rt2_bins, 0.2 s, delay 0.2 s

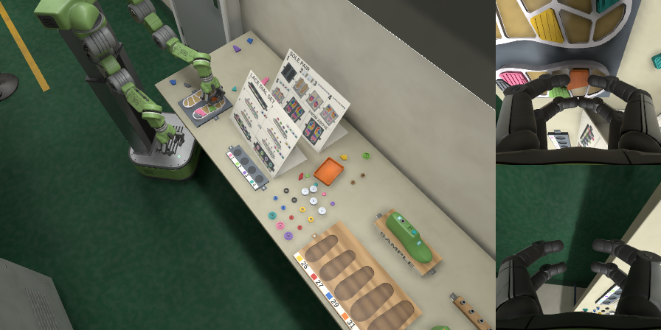R 370 -435 68, 17 -10 -98, 49 87 0, 37, tips 18 -27 131, 18 26 131, -18 26 131, -18 -26 131. L 498 -115 40, 13 -14 -98, 73 68 0, 23, tips 18 20 132, 18 -19 132, -18 -6 130, -18 7 130. Base. Camera 996 -1274 1593, -15 46 -88, 98 17 -8

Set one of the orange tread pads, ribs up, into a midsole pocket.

0 128 128 128 128 128 128 181 128 128 128 128 128 128 128 128 128 128 128 128 130 127 127 128 128 126 239 128 128 128 128 128 128 128 128 128 128 128 128 128 128 128
